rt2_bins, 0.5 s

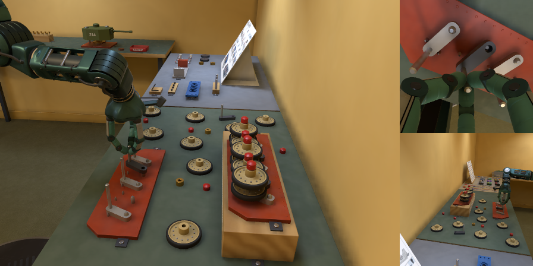R 450 -241 86, 0 0 -100, -53 -85 0, 3, tips 0 -9 151, 8 5 152, -9 5 152. Base. Camera 332 -965 500, 36 81 -46, 92 -40 2

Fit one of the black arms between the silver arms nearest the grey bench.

0 127 131 117 128 128 128 255 128 128 128 128 128 128 128 128 128 128 128 128
